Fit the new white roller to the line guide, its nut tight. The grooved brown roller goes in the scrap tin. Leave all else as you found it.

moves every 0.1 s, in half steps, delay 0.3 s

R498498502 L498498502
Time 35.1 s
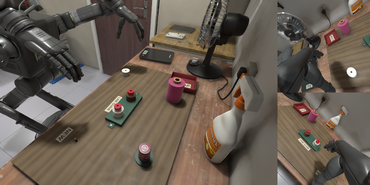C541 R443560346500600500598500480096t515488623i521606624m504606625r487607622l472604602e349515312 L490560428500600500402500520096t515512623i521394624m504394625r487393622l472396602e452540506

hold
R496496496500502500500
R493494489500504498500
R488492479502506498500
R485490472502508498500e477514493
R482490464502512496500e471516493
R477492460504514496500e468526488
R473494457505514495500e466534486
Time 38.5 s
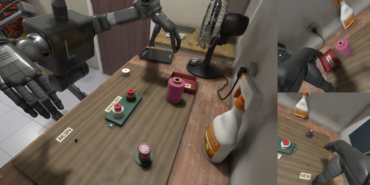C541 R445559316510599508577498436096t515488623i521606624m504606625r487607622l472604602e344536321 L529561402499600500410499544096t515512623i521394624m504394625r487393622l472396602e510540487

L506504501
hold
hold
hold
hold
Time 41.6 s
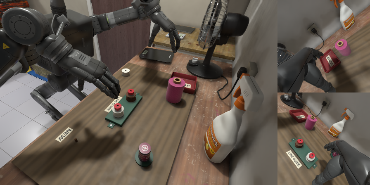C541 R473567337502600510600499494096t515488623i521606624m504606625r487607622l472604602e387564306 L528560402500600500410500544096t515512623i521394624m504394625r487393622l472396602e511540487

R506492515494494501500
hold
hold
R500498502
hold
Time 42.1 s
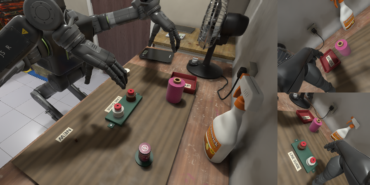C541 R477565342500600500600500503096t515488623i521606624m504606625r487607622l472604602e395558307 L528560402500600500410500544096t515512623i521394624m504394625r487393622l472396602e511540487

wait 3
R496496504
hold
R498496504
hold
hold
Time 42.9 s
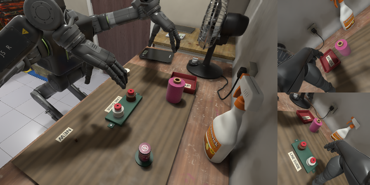C541 R477565342500600500600500503096t515488623i521606624m504606625r487607622l472604602e395558307 L528560402500600500410500544096t515512623i521394624m504394625r487393622l472396602e511540487

hold
Rr500497501
Ri501500500m501500500r500476499l501488505
Ri502500500m502500500r501442481l505457504
Ri502500500r502441455l507438480
Rr503464451l505451456
Rl503479459
hold
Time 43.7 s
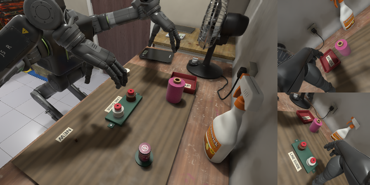C541 R477565343500600500600500503096t515488623i522605624m505606625r487576619l474586608e396558307 L528560402500600500410500544096t515512623i521394624m504394625r487393622l472396602e511540487

Rl500502493
Rr500500498
Rr500500498l500501497 Lr500504501
Rr500500496 Li501500500m501500500r500524499l501512505
Li502500500m502500500r501558481l504543504
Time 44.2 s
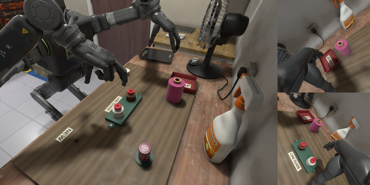C541 R477565343500600500600500503096t515488623i523606624m506606625r490540570l479539562e396558307 L528560402500600500410500544096t515512623i521394624m504394625r487393622l472396602e511540487

Li502500500r502559455l507562480
Lr503536450l505549456
Lr501510469l503521458
Lr501501490l500501477
Lr500500498l501499495
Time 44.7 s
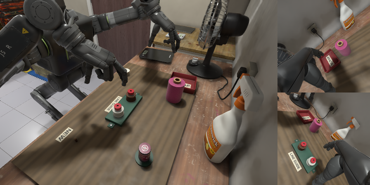C541 R477565343500600500600500503096t515488623i523606624m506606625r490540566l479539560e396558307 L528560402500600500410500544096t515512623i523395624m506394625r489457590l478453595e511540487

R501498506t500504501i500493501m500496500 L499500506500502500500t500496501i501507501m500504500r500499495l500499497
R510504515500504500500t500509501i500488501m500491500 L494506515500506500500t500491501i501512501m500509500
R519510528498508500500t500511501i501486501m500488500 L487514528500514500500t500489501i500514501m500512500
R533518542498514500500t500513500i501488500m500488500 L483522544500522500500t500487500i500512500m500512500
R545524555500516500500t500512500i500489500m500488500 L478528555498526500500t500488500i500504500m500512500
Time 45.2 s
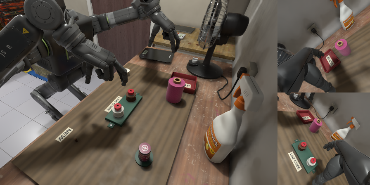C541 R477565343500600501600500503096t515490624i523601625m506604625r490540566l479539560e396558307 L528561402500600500411500545096t515510624i524399625m506396625r490460568l479461561e511540487

R552530562500518500500t500512500i500489500m500488500 L475532561498528500500t500495500i500504500m500505500
R552534562500520500500t500513500i500490500m501488500 L473534560500530500500t500496500m500505500
R545538557498518498500t500505500i500495500m501495500 L474532557500530500500t500494500i500503500m500501500l501500499
R536538546498516498500t500503500i500497500m500495500e551504522 L476528551500528502500t500499500i500499500
R521534528500512500500t500499500m500499500e530508513 L481520541500522502500t499500500i500501500m500501500
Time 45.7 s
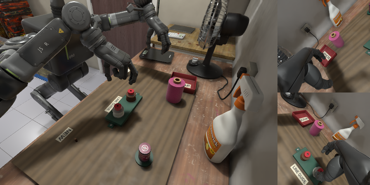C541 R488572356499600500599501489058t515510624i524581626m506584625r490540566l479539560e409558311 L523568415500600500423501564066t515494624i524413626m506412625r490460566l478461560e511548502

R507526509502508500500t500508499i500495499m500495499r500501499l500500499e511510505 L487512526500514500500t500501500
R500514500t500502500i500500499m500498500r500501500 L491506511
Rt500507499i500497499m500496499r500500499 L496500502500502500500
Rt500499500i500502500m500500501r500500501
Rm500501500
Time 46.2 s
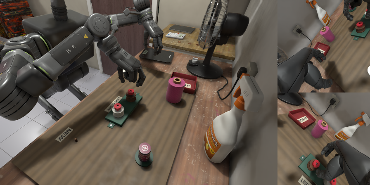C541 R496581364500600500597500477043t515517624i524574625m506577625r490540566l479539559e420560315 L518575426500600499437501578062t515491624i524415626m506414625r490460566l479461559e508555518

hold
hold
R498500498 L496496500
L496494500
hold
hold
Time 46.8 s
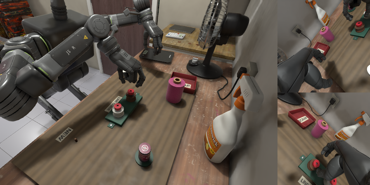C541 R496581364500600500597500477044t515518624i524576625m506577625r490540566l478539559e420560315 L518575426500600499438500578062t515491624i524415626m506415625r490460566l479461559e508555519

hold
R496514500t500503500i500497500m500497500
R496532500t500505500i500499500m500498500r500500499
R496540500t501516498i499494500m500493499r500500497l500500498
R496536500t500501500i500500501m500499500r499500500l500500501
R498528500t500510498i500494499m500494499r500500499l501500499 L496498500
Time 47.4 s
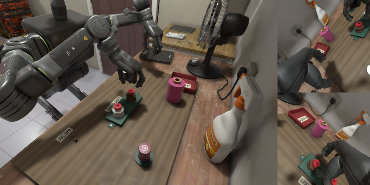C541 R495583364500600500597500477043t515518624i524575625m506576625r490540566l478539559e420561315 L518574426500600499438501578062t515491624i524415626m506415625r490460566l479461559e508555519

R498520500t499493501i500501500m500501501r500500501l501500501
R498510500r500500501 L498498500
Rt500492502i500503501m500503501l500500501
hold
Rt500499500
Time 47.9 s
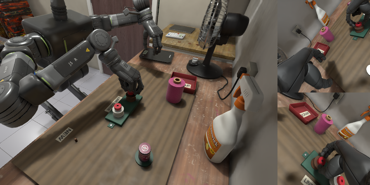C541 R495592364500600500597500477027t515528623i524570625m506570625r490540565l479539558e418566314 L518574426500600499438500578062t515491624i524415626m506415625r490460566l479461559e508555519

Rt500505500i500497500m500497500
Rt500507500i500494500m500495500
Rt500506500m500495500
R498498500498498500500t500506500i500494500m500495500
R498498500498496500500t500505500i500494500m500495500
R498498500500494500500t500505500i500499500m500495500
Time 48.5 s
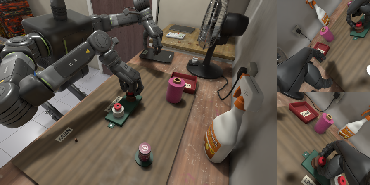C541 R495592364500600500597500477031t515524625i523570626m506570625r490540566l479539559e418566314 L518574426500600499438500578062t515491624i524415626m506415625r490460566l479461559e508555518

R498498500502490500500t500502499i500497499m500499499
R496498500500484500500t500508497i499495498m500497498r500500498l500500499
R496498500500474500500t501513496i499492498m500495498r500500497l500500497
R498498500500458500500t500510497l501500497
R498498502500442500500t500511497i499491498m500494498r500500497e477506491
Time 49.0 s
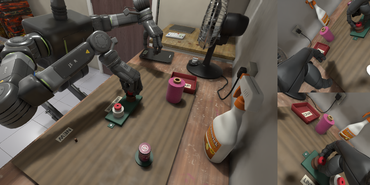C541 R495592364500600500598500482022t515529625i524566626m506565626r490540566l479539559e417566314 L518574426500600499438500578062t515491624i524415626m506415625r490460566l479461559e508555518

R496498502500430500500t498512497r500500497l501501498
R496498502502422500500t496513496i499490497l501500498
R496498502502420500500r500500497l500500498
R496498502500422500500t496512496l500500498
R498498500500436500500t500512497i499491498r500501497l500500498
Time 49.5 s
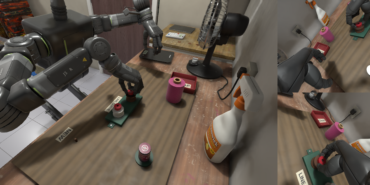C541 R495592363499600499597501525020t519531624i524566626m506564625r490540562l479540556e413568312 L518574425500600499438500578062t515491624i524415626m506415625r490460566l479461559e508555518

R498498500500452500500
R498498500500474498500t503513496i498492498m500493497r500501498l500501498
hold
hold
Rm499494498r500501499l500501499
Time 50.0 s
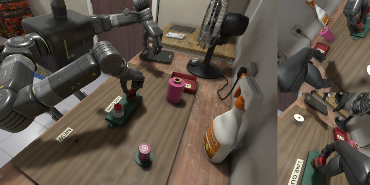C541 R495592364500600500564500577020t513530624i525565626m507565625r490541558l479540553e416571314 L518574426500600499438500578062t515491624i524415626m506415625r490460566l479461559e508555519

R498498500500498500500
R498496500500486500500
R498498500500472500500m500494498r499501499
R498498500500458500500
R498496500500450500500e534494516
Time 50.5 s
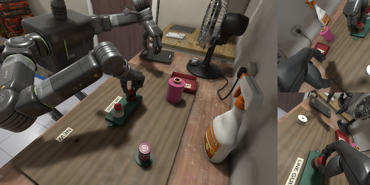C541 R495592364501600500559500581020t514530624i524565626m506565625r490542556l478542551e417572314 L518574426500600499438501578062t515491624i524415626m506415625r490460566l479461559e508555519

R498498500500466500500
hold
hold
hold
Rt501510497i499494498m500496498
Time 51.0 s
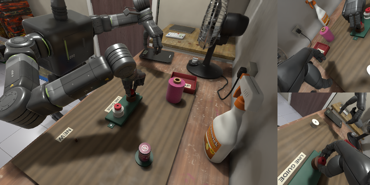C541 R495592363500600500530500595020t515530624i524565626m506564625r490542556l478542551e423571317 L518574426500600499438500578062t515491624i524415626m506415625r490460566l479461559e508555518

R498496500500502500500t500503499i500498499m500499499
R498496500500506500500t500499500i500501500m500501500
R496496500500510500500t500499500i500501500m500501500
R496498500500518500500t500498500i500502500m500502500
R498498500500528500500t500498500i500502500m500502500
R498498500500538500500t501495500i500505500m500506500r500499502l500499501
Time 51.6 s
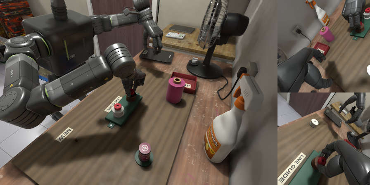C541 R495592363500600500533500594023t514528624i524567626m506566625r490542556l478542551e423571317 L518574426500600499438500578062t515491624i524415626m506415625r490460566l479461559e508555518

R498498500500542500500t501494500i500505500r501497503
R498498502500528500500r500499506l500499504
Rr500499504l501499503
R498498500l501499506
Rr500501504
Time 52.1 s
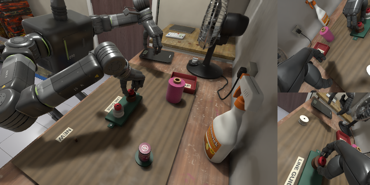C541 R495592363500600500560500580035t515523624i524572626m506572625r490540558l478541552e417571314 L518574426500600499438500578062t515491624i524415626m506415625r490460566l479461559e508555518

R502498500r500501504l500499504
R523496503m501501500l500500502
R542496511r500500502
R543496525r500499501
R532496535
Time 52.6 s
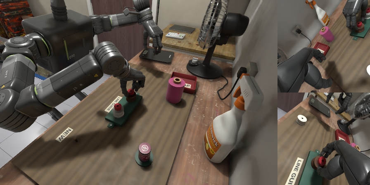C541 R496592363500600500561500580037t515521624i524573626m506573625r490541565l478539559e417571314 L518574426500600500438500578062t515491624i524415626m506415625r490460566l479461559e508555518

R509498543t501504500
R487498546t502505500e504494504
R465498532t504504500
R453498513t505501501
R454500487500502500500t504498501
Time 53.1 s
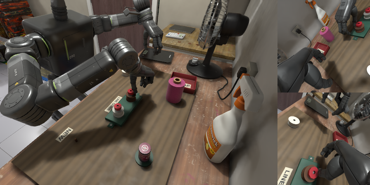C541 R504592371500600500560500580039t511520624i524573626m507574625r490540566l478539559e426571319 L518574426500600500438500578062t515491624i524415626m506415625r490460566l479461559e508555518

R468498465t502498501
R489498457t500498500
R507498459
R527498473t496496500
R541498489t495497500
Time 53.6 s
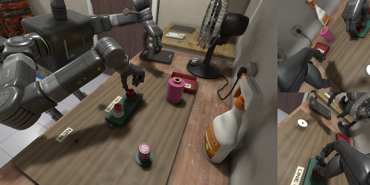C541 R495592370500600500561500579034t518524625i524573626m507574625r490540566l478539559e419570315 L518574426500600499438501578062t515491624i524415626m506415625r490460566l479461559e508555519

R542498513t494501499
R532498535t495503499
R509496545t497505499
R487496546t500506500
R467498532t504505500
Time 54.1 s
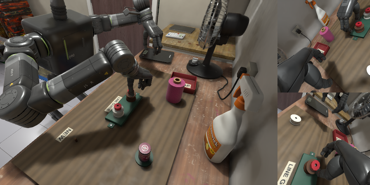C541 R503592366500600500561500579043t514516625i524573626m507574625r490540566l478539559e423570317 L518574425500600500438500578062t515491624i524415626m506415625r490460566l479461559e508555518

R455500513t506502500
R456498487t506499501e463498478
R466498466t505496501
R487500455t502494501
R507500457t500494501
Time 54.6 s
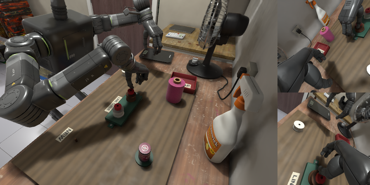C541 R498592374500600500561500580033t513526623i524573626m507574625r490540566l478539559e424571318 L518574426500600499438501578062t515491624i524415626m506415625r490460566l479461559e508555519

R527498469t497494501
R541498487t494496500
R542498513t494499500
R530500535t495502500
R509498545t497505500
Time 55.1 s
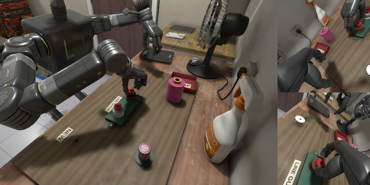C541 R499591364500600500561500579041t519517625i524573626m507574625r490540566l478539559e419570315 L517574426500600499438501578062t515491624i524415626m506415625r490460566l479461559e508555518

R487498546t500507499
R467498532t505507500
R453498513t507503500
R454498487t507499500
R464500466e459498479
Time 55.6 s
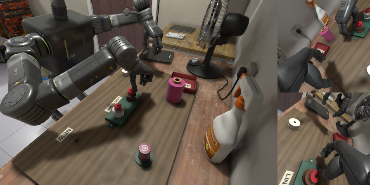C541 R503592373500600500561500580037t509521624i524573626m507574625r490540566l478539559e426570319 L518574426500600499438500578062t515491624i524415626m506415625r490460566l479461559e508555518

R482500450t501495501
R496500446t499494501
R502502464
Rt498498500
Rt498500500
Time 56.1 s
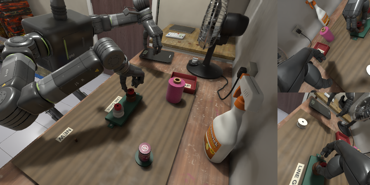C541 R495592366500600500561500579035t518523624i524573626m507574625r490540566l478539559e418570315 L518574426500600499438501578062t515491624i524415626m506415625r490460566l479461559e508555519

R496496502
hold
hold
R498496500500530500500
R498496500500564500500
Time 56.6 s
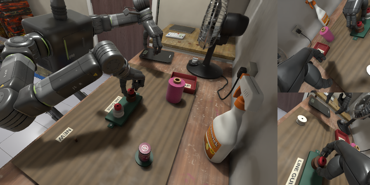C541 R495592363500600500561500579038t515520624i524573626m507574625r490540566l478539559e417571314 L518574426500600499438500578062t515491624i524415626m506415625r490460566l479461559e508555519

R496496502500586500500
R496498502500596500500
R498498502500600498500
R500498502500602500500
R500498504500602500500
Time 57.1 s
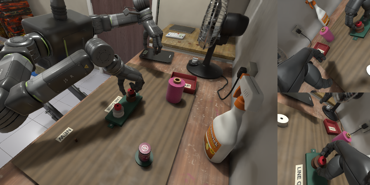C541 R495592363499600500591501541038t515520624i524573626m507574625r490540566l478539559e412569312 L518574426500600499438500578062t515491624i524415626m506415625r490460566l479461559e508555519

R500498504500602500500e568474534
R500498502500602500500e573460542
R498496502498602500500e570432546
R498498502498602502500e563408553
R500496502500604502500e556394564
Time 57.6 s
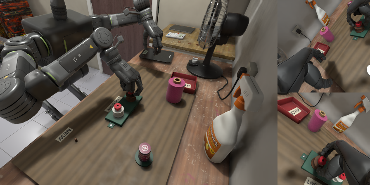C541 R495592364500600501586500450038t515520624i524573626m507574625r490540566l478539559e422563316 L518574426500600500438500578062t515491624i524415626m506415625r490460566l479461559e508555518

R500496500500602502500e548402571
R498496500498598500500e541414572
R498496498498584500500e530436565
R498498498500562500500e522460548 Le500496498
R498496500500532500500
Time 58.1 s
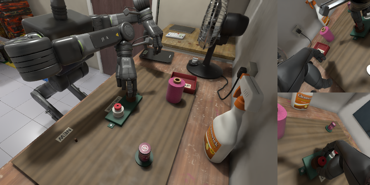C541 R495592364499600500510500400038t515520624i524573626m507574625r490540566l478539559e437540331 L518574426500600499438501578062t515491624i524415626m506415625r490460566l479461559e508555518

R496498500500510500500
hold
hold
Rt500503500i500497500m500497500e498494502
R498498498500498498500t500505500i500494500m500495500e499488506
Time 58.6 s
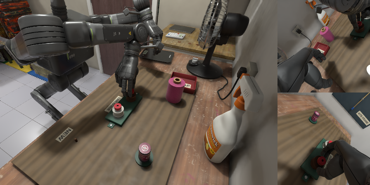C541 R495591364499600500471499404038t515520624i524573626m507574625r490540566l478539559e442531342 L518574426500600499438501578061t515491624i524415626m506415625r490460566l479461559e508554519

R498496498500496498500t500505500e495484505
R498496500500496500500t500504500i500494500m500495500e497486506
R498498500500494500500t500504500i500494500m500495500e497484508
R498498498502490500500t500504500i500494500m500495500e493482505
R498498500502484500500t500504500i500500499m500495500e488478503
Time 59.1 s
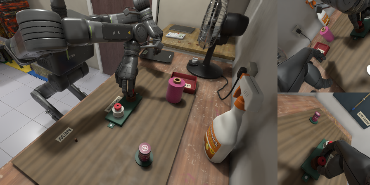C541 R496592364500600500473500404028t515525624i524567626m507569625r490540566l478539559e441528342 L518574426500600499438501578061t515491624i524415626m506415625r490460566l479461559e508554519

R498498500500474500500t500502499i499497499m500499499
R498498500500454500500t500509497i499493498m499497498r500500498l501500499
R496498500500436500500t500512497i499491498m499495498r500500497l501500497
R496498498500416500500r500500497e453494455
R496498498502402500500r500500497l501500497
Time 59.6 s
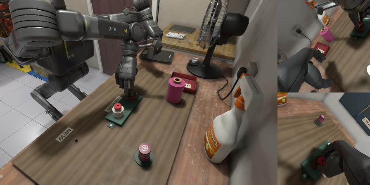C541 R495592364499600500490500401023t516528624i524565626m507565625r490540566l478539559e439523343 L518574426500600499438501578061t515491624i524415626m506415625r490460566l479461559e508554519

R496498500502396500500t501512497m500494498r500500497
R496498500500392498500t501514496i498491497m500493497r500500497l500500498
R496498498500392498500t501515495i498490497r500500497l500500498
R496498498502396500500m500492497l500500498
R496498498502404500500r500501497l500501498e438542455
